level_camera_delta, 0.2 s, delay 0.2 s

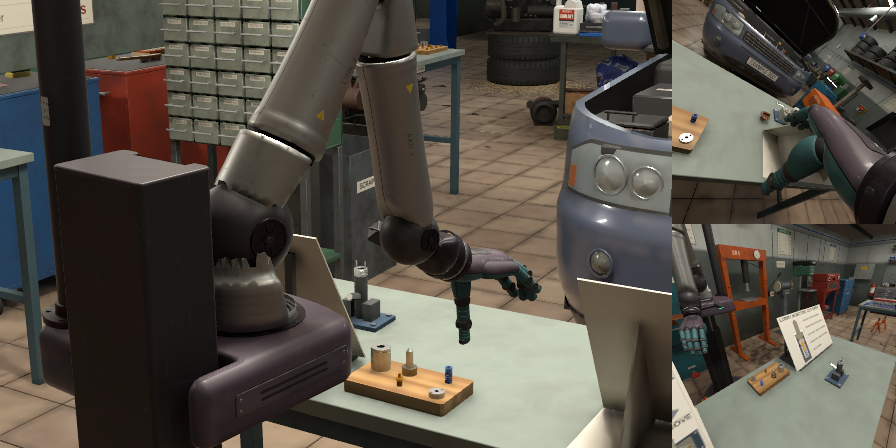R 212 560 1499, 26 94 23, 71 -34 61, 96, tips 15 -12 123, 21 106 124, 4 106 125, -13 107 122, -28 104 102. Base. Camera 1619, 0 27 96, 100 2 0

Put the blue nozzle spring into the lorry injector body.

R500501504500500500500t500500500i500500500m500500500r500500500 B575571508
